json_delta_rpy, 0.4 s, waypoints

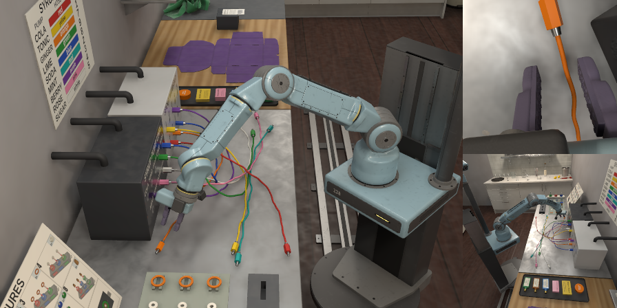R 733 -201 54, 46 0 -89, 41 -89 21, 30. Base. Camera 1356 788 1128, -53 -62 -58, -74 67 -3

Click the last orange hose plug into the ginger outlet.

{"arm": {"position": {"x": 0.7, "y": 1.1, "z": -0.5}, "rotation": {"roll": 0.0, "pitch": -0.2, "yaw": -0.2}, "grip": 0.59}, "base": {"forward": -0.1, "left": -0.1, "turn_left": 0.0}}
